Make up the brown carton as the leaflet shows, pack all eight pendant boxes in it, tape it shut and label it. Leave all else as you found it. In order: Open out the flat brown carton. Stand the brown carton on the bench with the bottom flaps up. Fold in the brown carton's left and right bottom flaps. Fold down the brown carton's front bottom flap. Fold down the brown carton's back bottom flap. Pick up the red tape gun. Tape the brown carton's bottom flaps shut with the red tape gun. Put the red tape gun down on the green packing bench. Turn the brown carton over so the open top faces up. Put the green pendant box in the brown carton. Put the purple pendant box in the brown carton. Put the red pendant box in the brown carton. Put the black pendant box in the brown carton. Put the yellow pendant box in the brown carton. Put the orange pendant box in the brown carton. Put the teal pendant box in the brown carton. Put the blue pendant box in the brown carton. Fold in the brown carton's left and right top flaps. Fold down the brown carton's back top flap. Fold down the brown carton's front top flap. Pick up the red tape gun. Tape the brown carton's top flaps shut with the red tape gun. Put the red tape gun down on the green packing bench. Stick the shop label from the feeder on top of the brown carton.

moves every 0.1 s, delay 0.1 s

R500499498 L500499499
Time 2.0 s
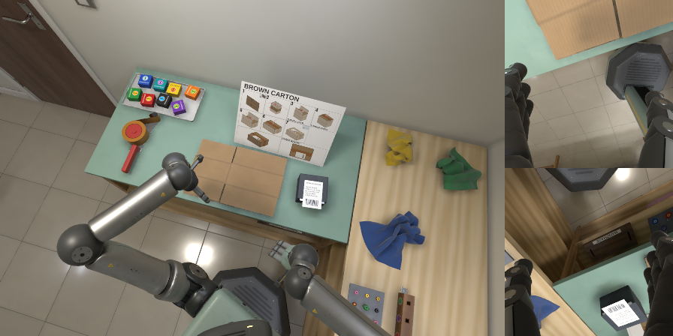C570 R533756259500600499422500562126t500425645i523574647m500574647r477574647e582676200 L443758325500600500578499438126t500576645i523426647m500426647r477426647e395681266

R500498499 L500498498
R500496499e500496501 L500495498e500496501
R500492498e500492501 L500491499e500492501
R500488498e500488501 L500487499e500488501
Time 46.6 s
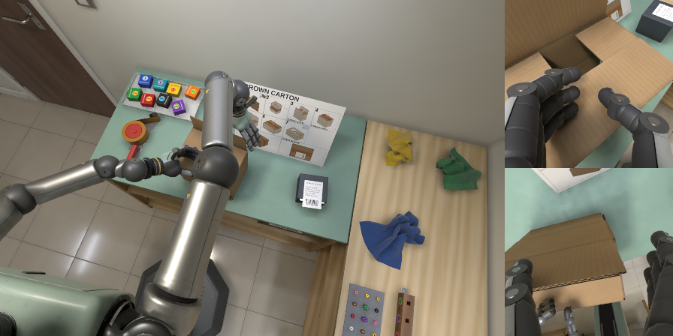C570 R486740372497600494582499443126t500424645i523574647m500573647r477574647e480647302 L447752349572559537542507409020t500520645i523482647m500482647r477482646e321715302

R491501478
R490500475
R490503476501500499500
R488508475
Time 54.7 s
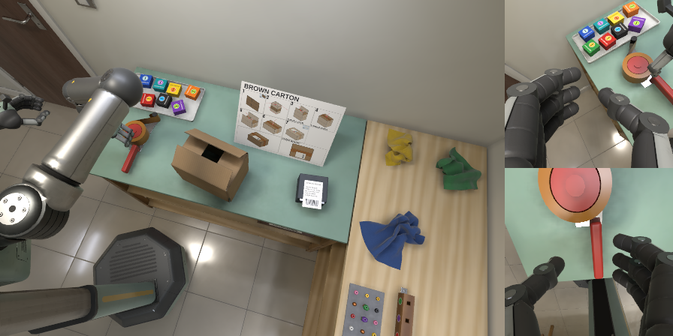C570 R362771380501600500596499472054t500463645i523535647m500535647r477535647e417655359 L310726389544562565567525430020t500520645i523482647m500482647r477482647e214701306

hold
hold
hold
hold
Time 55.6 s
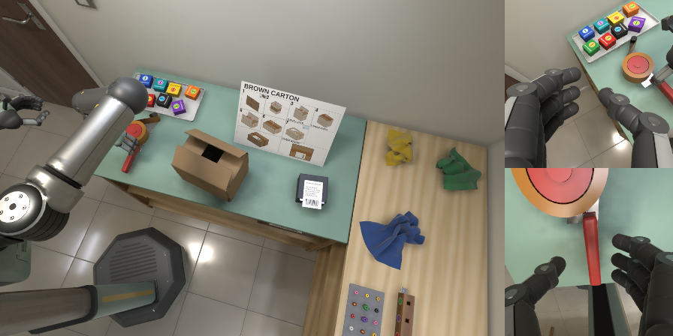C570 R363780377500600500596500472051t500464645i523534647m500533647r477534647e418663359 L309727389544562565567525430020t500520645i523482647m500482647r477482647e214702306

R501529499t500505500i500495500m500494500r500494500e494520499
R500518499t500505500i500495500m500494500r500494500
R499510499t500506500i500495500m500494500r500494500
Rt500506500i500495500m500494500r500494500
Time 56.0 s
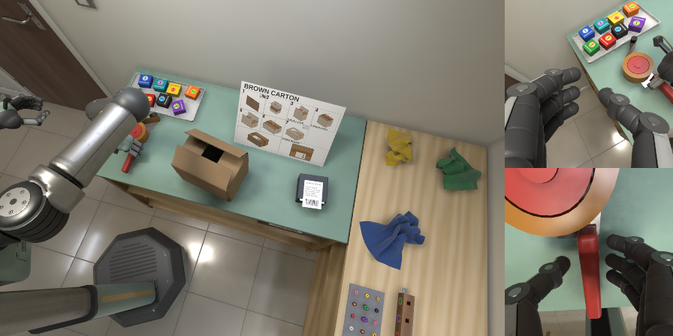C570 R364796378500600500596500474038t500470645i523527647m500526647r477526647e415673358 L310727389544562565567525430020t500520645i523482647m500482647r477482647e214701306

R500500499t500506500i500495500m500494500r500494500
Rt500506500i500495500m500494500r500494500
Rt500506500i500495500m500494500r500494500
Rt500506500i500495500m500499500r500494500
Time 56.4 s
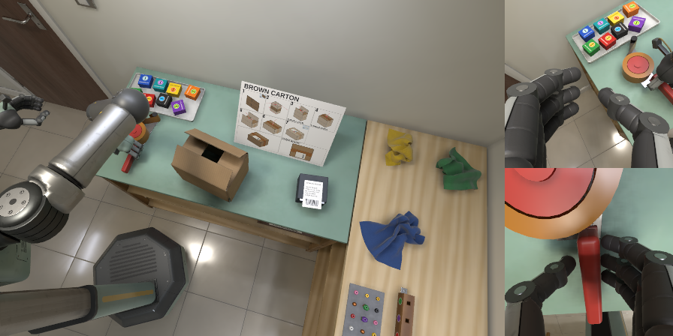C570 R364797378500600500596500474025t500477645i523521647m500519647r477520647e415673358 L309727389544562565567525430020t500520645i523482647m500482647r477482647e214701306

Rt500506500i500495500r500494500
R499500499t500501500i500495500r500499500
Rt500502499i500499500m500498499r500498499
Rt500515494i500493497m500491497r500491496
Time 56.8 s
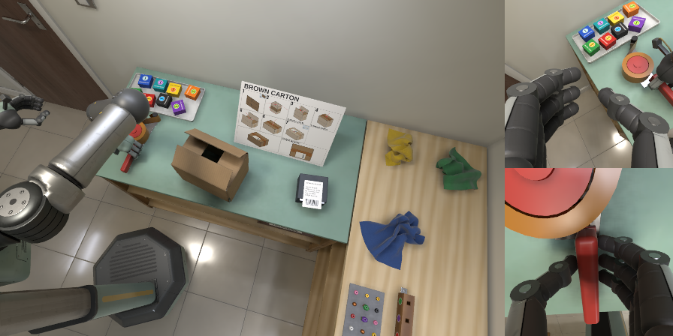C570 R364797378500600500596500474020t500480646i523517647m500518647r477516648e415673358 L309727389544562565567525430020t500520645i523482647m500482647r477482647e214701306

Rt500527487i500487495m500485495r500485494
Rt500534481i500482493m500482493r500481492
Ri500483493
Rr500481492
hold
R499496500498501501500 Lt500504500i500496500m500496500r500496500
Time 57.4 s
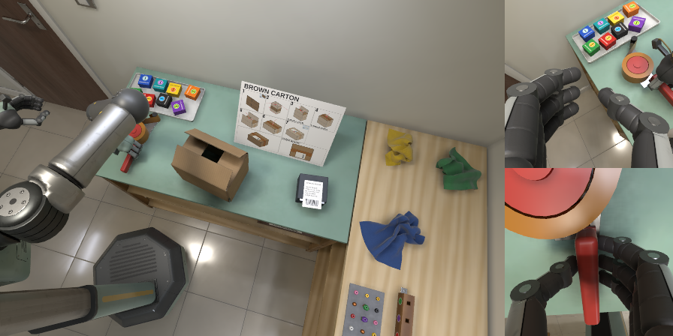C570 R364797378501600500596500474016t500482645i523516646m500515646r477515647e415674358 L309727389544562565567525430020t500520645i523482647m500482647r477482647e214701306

R496492503496503502500 Lt500507500i500492500m500492500r500493500
R491486508494507503500 Lt500510500i500490500m500490500r500490500
R486481513492511503500 Lt500511500i500489500m500489500r500489500
R481477520489515505500 Lt500512500i500488500m500488500r500488500
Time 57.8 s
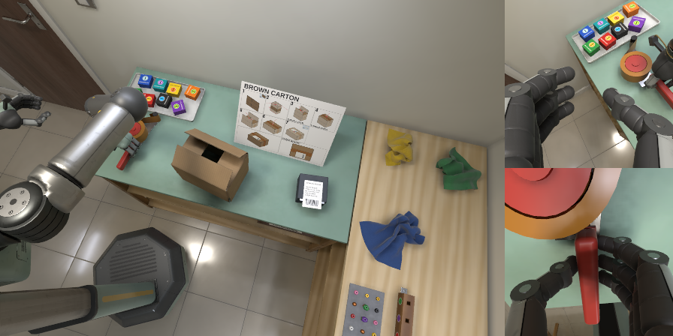C570 R361793380497600493594500467016t500482645i523516646m500515646r477515647e414673359 L310727389544562565567525430034t500527645i523474647m500474647r477474647e214701306

R477473528487520507500 Lt500513500i500488500m500488500r500488500
R478471534486524509500 Lt500513500i500488500m500488500r500488500
R481471539487526510500 Lt500511500i500490500m500490500r500490500
R486473542489528511500 Lt500507500r500494500
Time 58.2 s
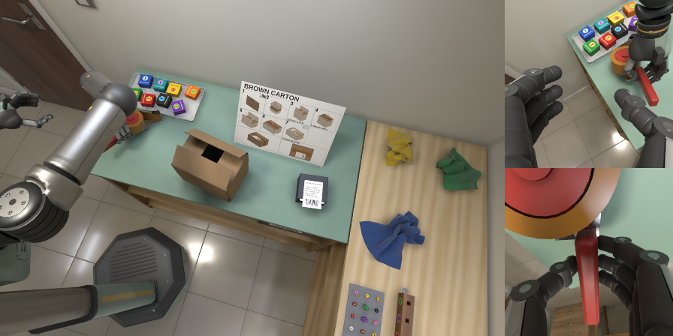C570 R352782393482595476579500438016t500482645i523516646m500515646r477515647e407672362 L309727389544562565567525430062t500540645i523461647m500461647r477460647e214701306

R492475542490528513500
R500477543492529513500
R506478543494530513500
R512479541496531514500
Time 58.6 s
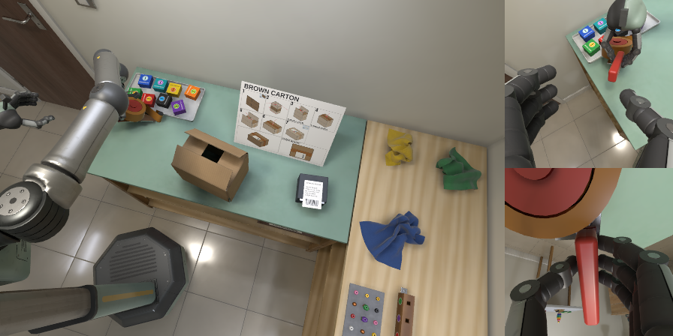C570 R349772414454585476544500410016t500482645i523516646m500515646r477515646e399674363 L309727389544562565567525430071t500545645i523456647m500456647r477457647e214701306

R518482538497531515500
R525484534499533515500
R529486527501533513500
R533487522502534513500
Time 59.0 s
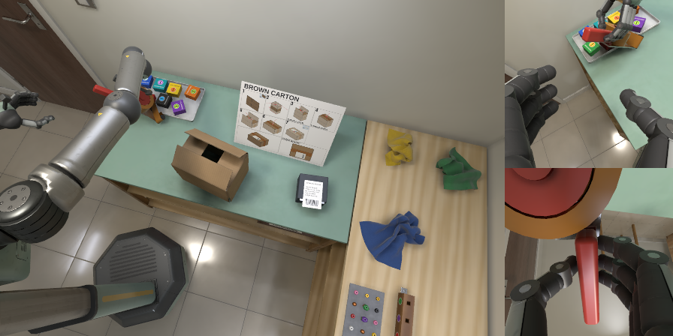C570 R357764431430572501497499400016t500482645i523516646m500515646r477515646e407679360 L309727389544562565567525430071t500545645i523456647m500456647r477457647e214701306

R535487518504535513500
R536488512506534510500
R535489507507535508500
R525484502508530508500
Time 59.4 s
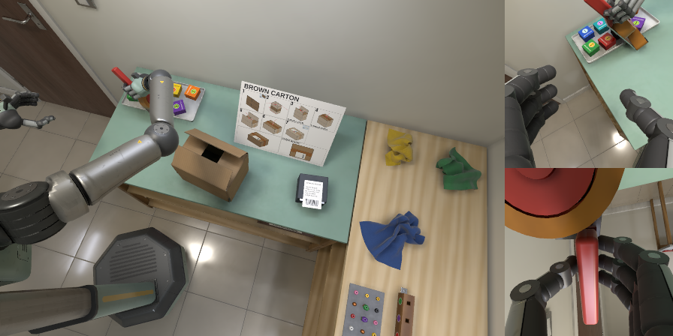C570 R372760440430558542448499415016t500482645i523516646m500515646r477514646e433690341 L310727389544562565567525430071t500545645i523456647m500456647r477457647e214701306

R511472499509517509500e524501470
R501462498510509509500
R498460498510506508500i500482492m500482493r500482493
R498462497509505508500
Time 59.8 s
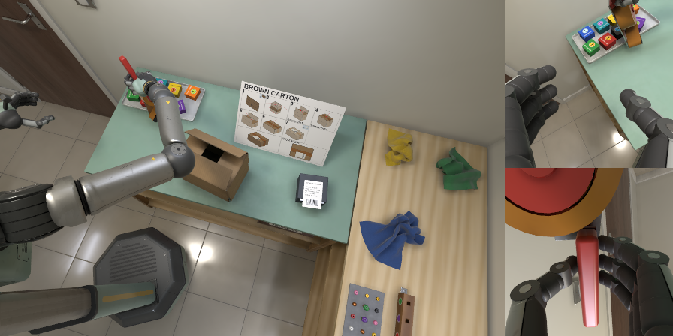C570 R378747440437542565428500430016t500482645i523516647m500515646r477514646e446692325 L310727389544562565567525430071t500545645i523456647m500456647r477457647e213701305

R499462497509505508500
R498467495506504508500 L496496500502504504500
R497474494501502508500 L488491504505513512500
R496480493497500507500 L480486508508522519500
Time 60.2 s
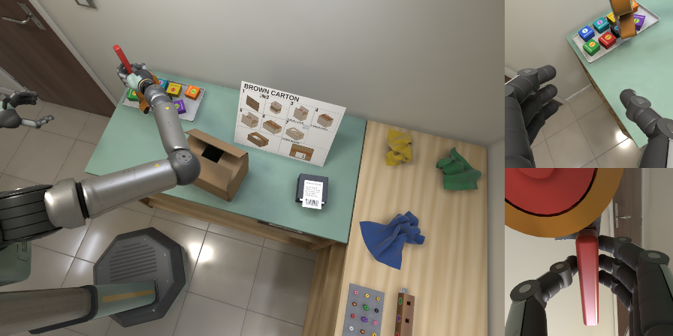C570 R377734440437529572424498435016t500482645i523516646m500515646r477515646e450690319 L309726390544563564564527429071t500545645i523456647m500456647r477457647e213701306

R495482493495499507500 L476482511510529524500
R495481493494499508500 L477480511511531526500
R496477493493500510500 L479478510512533526500
R497475492492500511500 L481478508512535526500
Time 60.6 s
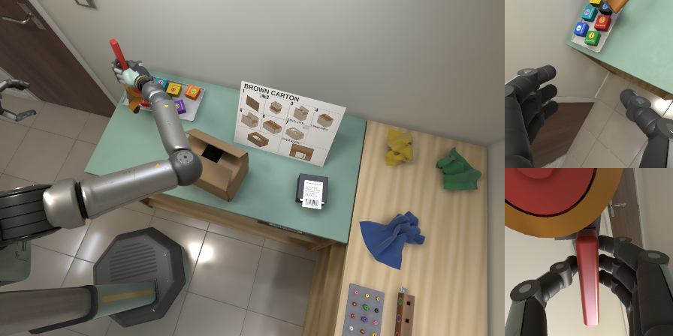C570 R375725437433525570426482435016t500482645i523516646m500515646r477515647e453687317 L299718395546570554511556418071t500545645i523456647m500456647r477456647e209687311

R497474492492500512500 L483477508512535525500
R498474495491500512500 L485478507511535524500
R499474498490500513500 L487479506511536523500e506461515
R500473501491500514500 L489480506512537522500e505455512
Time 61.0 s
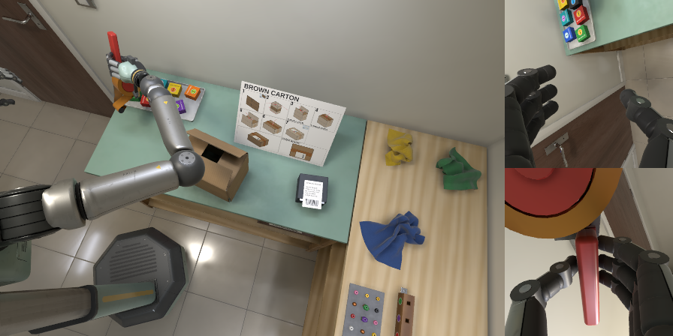C570 R375714435429522567431460440016t500482645i523516646m500515646r477515647e455684316 L292709399544579543448561440071t500545645i523456647m500456647r477456647e209672317

R500474501490500514500 L490481505512538521500e507454510
R501477501491500512500 L491483504511537520500e510455509
R502480503493500511500 L491486504511539519500e512453507
R502486505493501509500 L491491503509536517500e515462507
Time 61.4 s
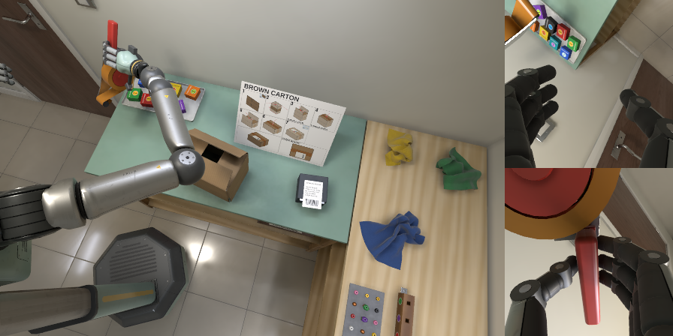C570 R375704437425517564441440447016t500482645i523516646m500515646r477515647e455682317 L288702402540586532411545492071t500545645i523456647m500456647r477456647e212652321

R501486507493501509500 L491495503507530514500
R500489505495501507500 L494498501505521509500
R499494501497500504500 L496499499502510504500
R499496498499500501500
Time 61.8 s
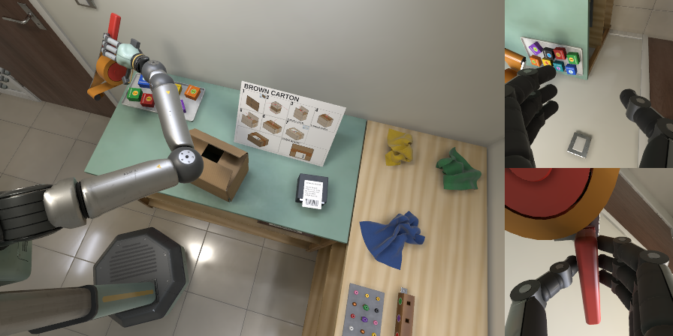C570 R376700440424513564448429453016t500482645i523515646m500515646r477515647e453684318 L285701403536590525409527532071t500545645i523456647m500456647r477456647e216641323

hold
L499499498501500500500
hold
hold
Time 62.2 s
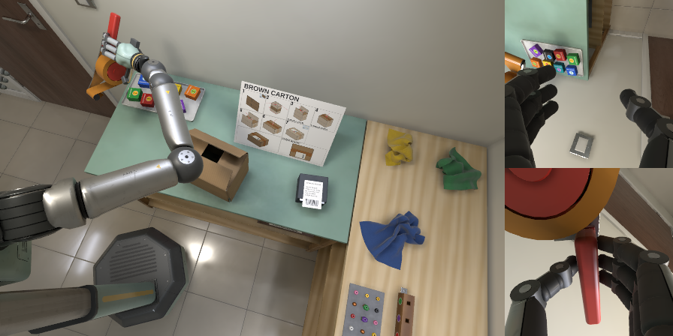C570 R376700439424513564448429453016t500482645i523515646m500515646r477515647e453684319 L285700403536590525410527533071t500545645i523456647m500456647r477456647e217640324

hold
hold
R498497498 L498499497
L498499496
hold
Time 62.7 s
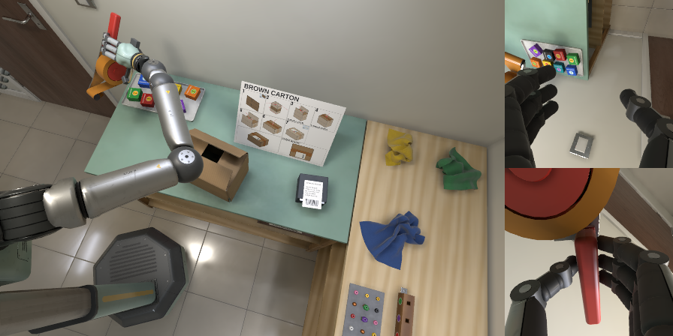C570 R376700440424514564448429453016t500482645i523515646m500515646r477515647e453684319 L284701403536590525410527533071t500545645i523456647m500456647r477456647e216640323

hold
hold
B500500497
B501501487
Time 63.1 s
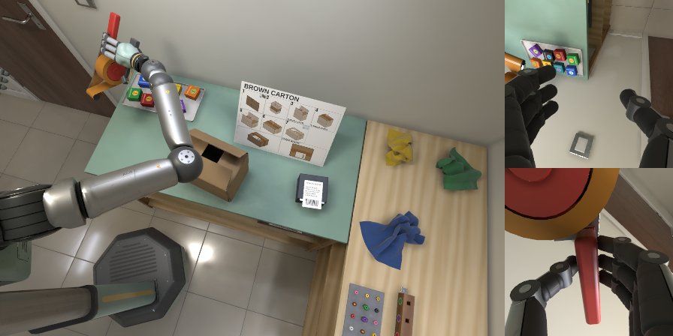C570 R376700440424514564448429453016t500482645i523515646m500515646r477515647e453684319 L284701403536590525410527533071t500545645i523456647m500456647r477456647e216640323

B503503471
B504505456
B505505445
B506506436
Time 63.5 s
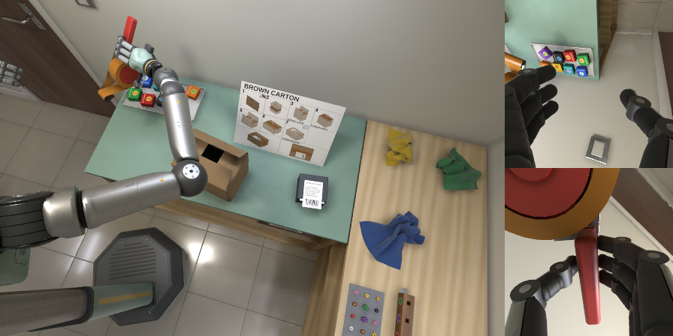C570 R393700435431513571443429459016t500482645i523515646m500515646r477515647e457684309 L298701408539590522413527542071t500545645i523456647m500456647r477456647e221640333

B507506432
B507506432
R498497497 B506505437
B504505447
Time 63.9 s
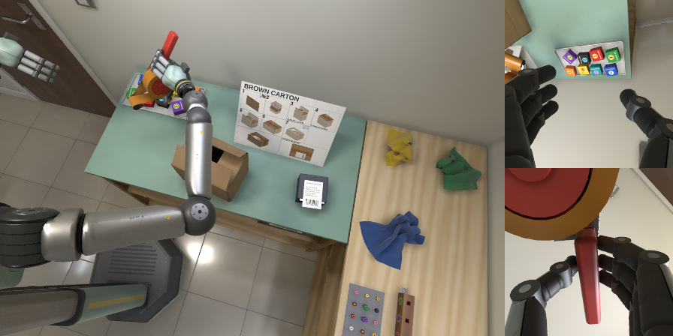C570 R427700420447513584436429471016t500482645i523515646m500515646r477515647e463684284 L329701413542590513424527559071t500545645i523456647m500456647r477456647e237640355

B503504460
B502502474
B501501487
Rt500532482i500484493m500482492r500480491 B501501490
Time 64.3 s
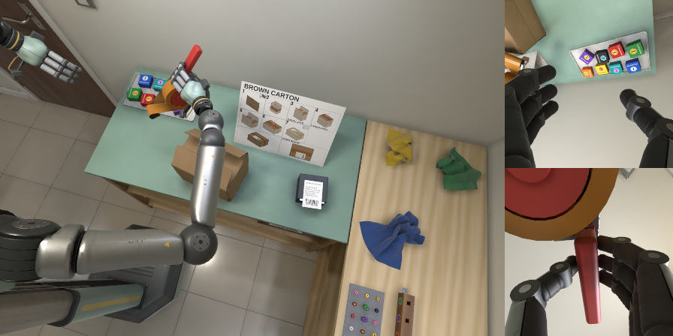C570 R443699408457513589433429478016t500482645i523515646m500515646r477515647e465684267 L345700412543590509431527567071t500545645i523456647m500456647r477456647e249640367

B501503479
B502505462
B503506448
B503507438
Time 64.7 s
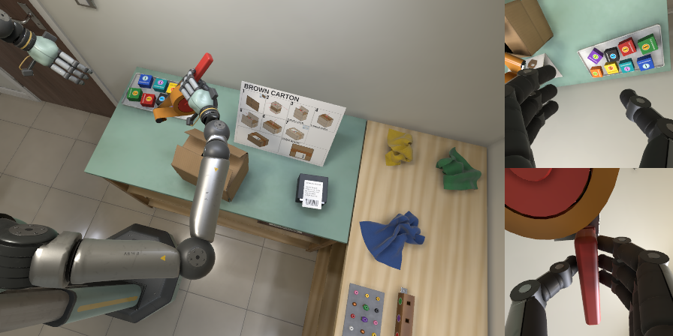C570 R454699399464514592432429484016t500482645i523515646m500515646r477515647e464684258 L356701411544590505437527573071t500545645i523456647m500456647r477456647e256640372

B503508435
B503508432
B503508436
B503507442
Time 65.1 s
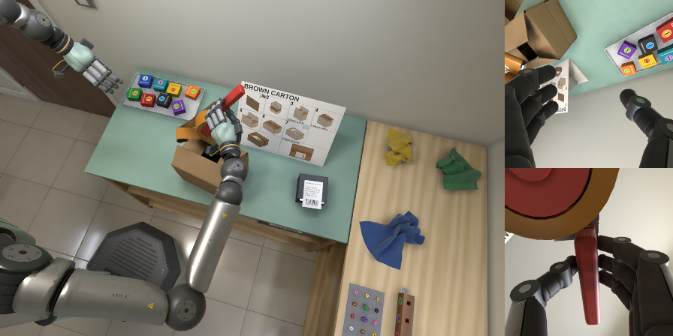C570 R478700371484513598430429498015t500482645i523515646m500515646r477515647e459684232 L384701402544590496453527584071t500545645i523456647m500456647r477456647e278640385

B502506454
B501504469
B501502484
B501501491
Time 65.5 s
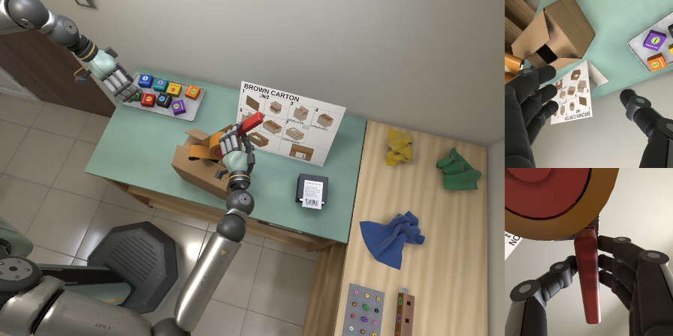C570 R489700352496514599430429507015t500482645i523515646m500515646r477515647e452684214 L400701395543590491463527589071t500545645i523456647m500456647r477456647e294640391

B500502482
B499504466
B500506452
B500508442
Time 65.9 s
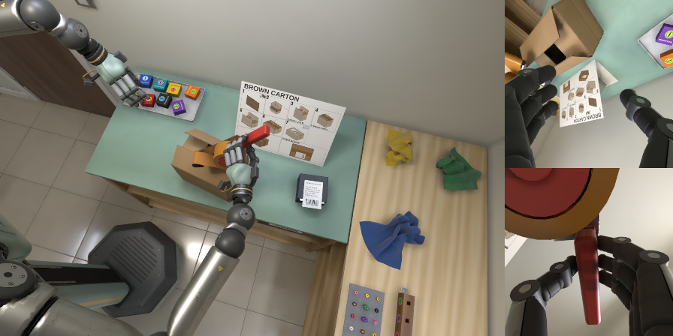C570 R494700340504514599431429512015t500482645i523515646m500515646r477515647e448684206 L409701389542590487470527592071t500545645i523456647m500456647r477456647e302640393

B500509436
B499509433
B500509433
B500508440
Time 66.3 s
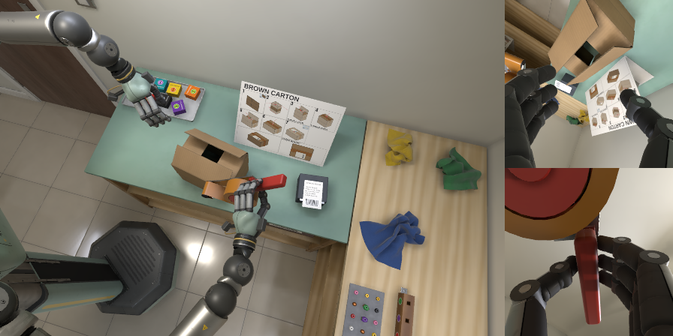C570 R503700304523513596435429526015t500482645i523515646m500515646r477515647e432684184 L430701370539590479489527596071t500545645i523456647m500456647r477456647e325640395

B500507451
B500505465
B500502480
hold
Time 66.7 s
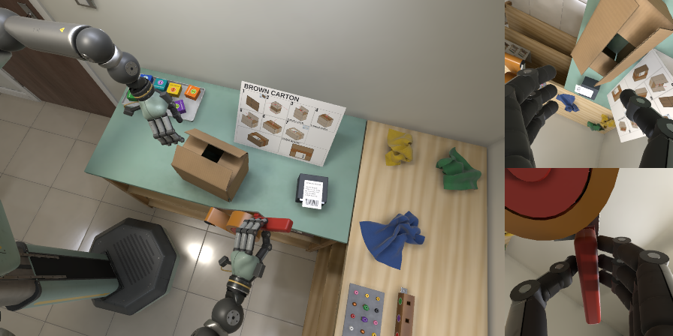C570 R505699281535513593438429534015t500482645i523515646m500515646r477515647e416684169 L440700356536590474501527596071t500545645i523456647m500456647r477456647e343640394

hold
hold
hold
hold
hold
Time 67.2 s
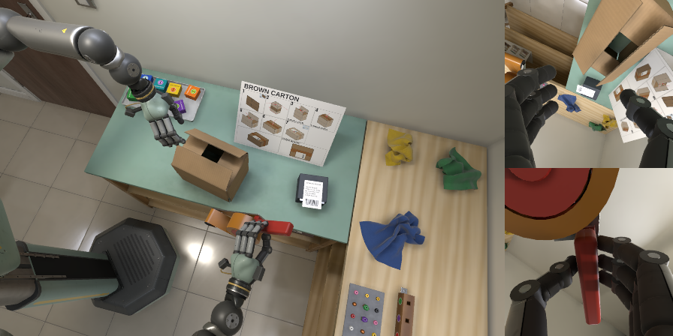C570 R505699280536514592439429534015t500482645i523515646m500515646r477515647e415684167 L441701355536590474502527596071t500545645i523456647m500456647r477456647e344640394

R498502500e502506503 L498503500e503504498
R498509500e502513503 L498510500e503511498
R498516501e502520503 L498517501e502518498
R498521501e502524503 L498522501e502523499
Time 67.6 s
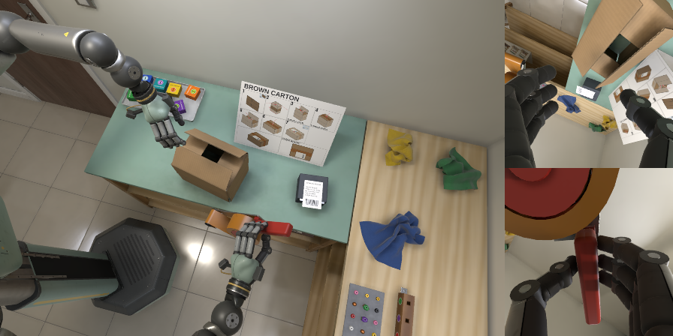C570 R505703280536514592439429534015t500482645i523515646m500515646r477515647e415686167 L441704354536590474502527596071t500545645i523456647m500456647r477456647e344643394

R498525500e501526503 L498527501e502526499
R497523500e501525503 L498525500e502524499
R497520500e501524503 L497521500e502522499
R497517500e502522503 L497518500e502521498
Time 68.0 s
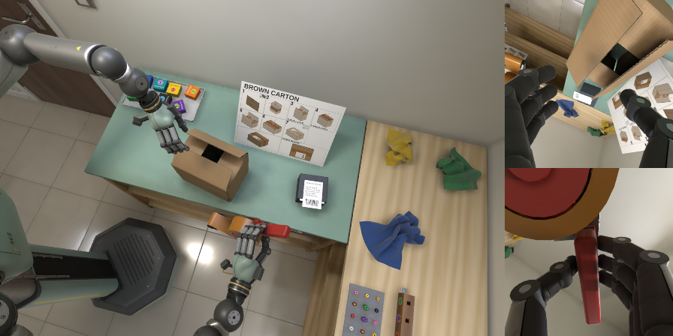C570 R505714280536513592439429534015t500482645i523515646m500515646r477515647e415696168 L442715355536590474502527596071t500545645i523456647m500456647r477456647e344653394

R498518500e502522503 L497519500e503521498
R498517500e502522503 L498519500e503521498
R498516500e502521502 L498517500e503520498
R498511500e502519502 L498512500e503516497
